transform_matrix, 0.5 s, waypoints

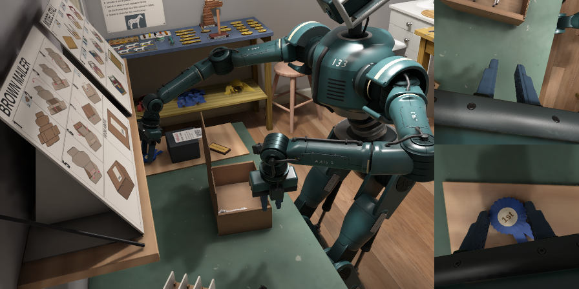R 660 -358 30, 28 3 -96, 13 -99 1, 54. L 453 257 160, -6 -25 -97, -97 24 0, 26. Base. Camera 850 1035 884, -28 -81 -52, -93 37 -9
right matrix: 0.951 0.133 0.280 0.660 0.130 -0.991 0.029 -0.358 0.281 0.009 -0.960 0.030; gripper: 0.054
left matrix: -0.233 -0.971 -0.057 0.453 -0.939 0.240 -0.246 0.257 0.252 -0.004 -0.968 0.160; gripper: 0.026
base: 0.000 0.000 0.000

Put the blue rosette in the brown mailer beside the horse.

right matrix: 0.954 0.116 0.276 0.647 0.113 -0.993 0.025 -0.351 0.277 0.007 -0.961 0.136; gripper: 0.050
left matrix: -0.233 -0.971 -0.056 0.453 -0.939 0.240 -0.246 0.257 0.252 -0.004 -0.968 0.160
